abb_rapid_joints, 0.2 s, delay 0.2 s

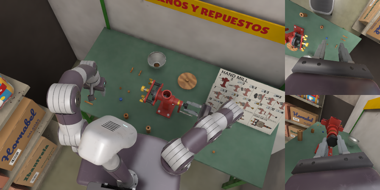R joints 42 88 11 73 -117 -93 156, 400 -231 159, 26 97 -1, 83 -22 52, 32. L joints 6 -5 16 127 0 42 -5, 315 213 383, -1 0 -100, 0 100 0, 42. Torso joints 814. Base. Camera -156 -129 1515, 39 10 -91, 17 -98 -4
T_ROB_R: MoveAbsJ [42.2,87.5,11.5,73.1,-117.3,-93.3,155.8], vmax, fine, tool0;
T_ROB_R: g_MoveTo 31.6;
T_ROB_L: MoveAbsJ [5.6,-5.0,15.9,127.1,-0.3,42.4,-5.3], vmax, fine, tool0;
T_ROB_L: g_MoveTo 42.1;
Set_torso [814.1];
Set_base [0.0,0.0,0.0];

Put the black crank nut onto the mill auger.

T_ROB_R: MoveAbsJ [42.2,86.9,13.8,71.0,-117.1,-94.0,126.7], vmax, fine, tool0;
T_ROB_R: g_MoveTo 46.6;
Set_base [-0.1,-0.1,0.0];
